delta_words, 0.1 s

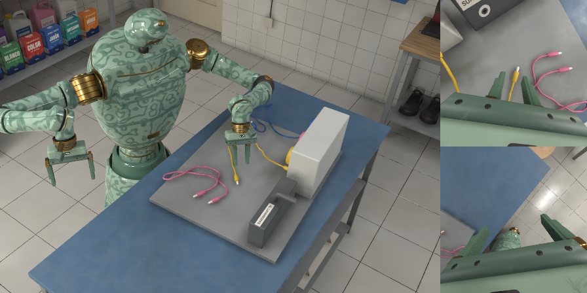R -424 1071 1057, 6 98 -19, -96 1 -28, 110. L 130 1194 1295, 7 92 -39, -98 -1 -21, 34. Base. Camera 2057, 3 65 76, 100 -4 0

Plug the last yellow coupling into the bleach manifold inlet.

R right 0 L left 12 down 1 near 4 tipaway 1 cw 4 B500500500
